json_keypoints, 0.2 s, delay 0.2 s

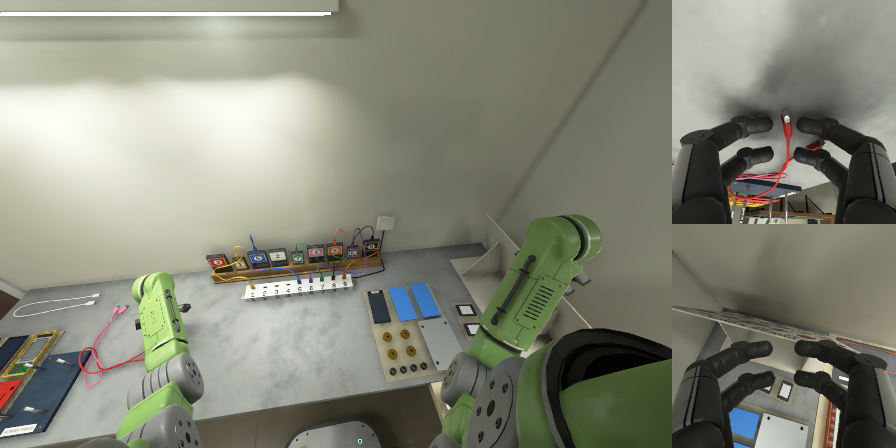R 356 -593 326, 17 -62 -76, -97 -26 0, 21, tips 19 -18 131, 18 18 130, -18 18 131, -18 -18 130. L 464 530 8, -21 35 -91, -86 -51 1, 22, tips 18 19 131, 18 -19 131, -18 -19 131, -18 19 131. Base. Camera 115 -12 806, 71 -11 -69, -15 -99 0
{"right": {"points": [335.9, -518.5, 417.5, 375.4, -588.0, 325.8, 336.1, -598.5, 325.8], "thumb": [18.6, -18.4, 130.7], "index": [18.4, 18.4, 130.4], "middle": [-18.4, 18.0, 130.5], "ring": [-18.4, -18.2, 130.4]}, "left": {"points": [489.7, 488.5, 118.0, 445.9, 519.4, 8.5, 482.4, 540.8, 8.2], "thumb": [18.4, 19.4, 130.5], "index": [18.4, -18.9, 130.6], "middle": [-18.4, -18.5, 130.7], "ring": [-18.4, 18.6, 130.5]}, "base": [0.0, 0.0, 0.000]}

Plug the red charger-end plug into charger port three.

{"right": {"points": [336.0, -518.6, 417.4, 375.5, -588.1, 325.6, 336.1, -598.6, 325.7], "thumb": [18.7, -18.7, 130.4], "index": [18.4, 18.3, 130.4], "middle": [-18.4, 17.7, 130.5], "ring": [-18.4, -18.9, 130.7]}, "left": {"points": [489.2, 488.1, 164.6, 445.3, 518.8, 55.1, 482.2, 540.5, 54.7], "thumb": [18.4, 19.3, 130.5], "index": [18.4, -19.1, 130.2], "middle": [-18.4, -18.4, 130.7], "ring": [-18.4, 18.7, 130.4]}, "base": [0.0, -0.1, 0.000]}
